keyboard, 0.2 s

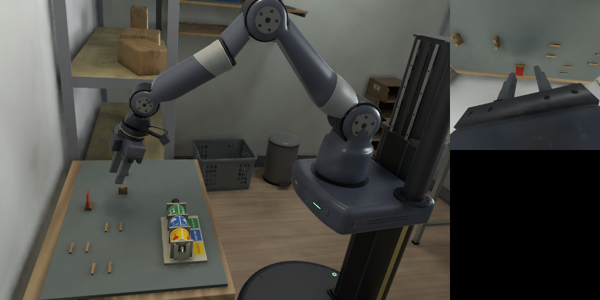R -241 498 846, -33 94 -3, 51 16 -85, 40. Base. Camera 625, 4 43 90, 100 -9 0

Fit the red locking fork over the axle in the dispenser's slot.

> a20 r1 w2 k4 e7 j1
